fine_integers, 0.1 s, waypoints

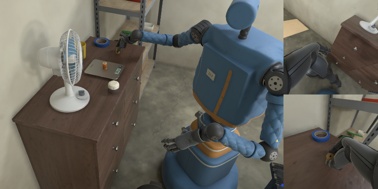R 349 -728 856, 44 -19 -88, -37 -93 1, 9, tips 17 31 124, 24 57 125, 6 57 124, -13 40 60. L 449 83 831, -17 -74 -65, -94 -7 32, 96, tips 17 13 122, 29 -106 123, 6 -107 125, -18 -107 121. Camera 1028 628 1722, -43 -64 -64, -86 51 7
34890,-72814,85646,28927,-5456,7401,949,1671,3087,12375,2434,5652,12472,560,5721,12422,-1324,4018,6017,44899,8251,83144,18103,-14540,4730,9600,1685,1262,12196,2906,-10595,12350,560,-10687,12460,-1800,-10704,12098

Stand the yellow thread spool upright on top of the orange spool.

36798,-71588,91646,29337,-4242,7386,0,1873,4524,11978,2336,4981,12292,560,5151,12153,-1323,4117,5760,44812,8353,83141,18109,-14535,4751,9600,1683,1261,12197,2905,-10594,12350,560,-10686,12460,-1800,-10704,12098
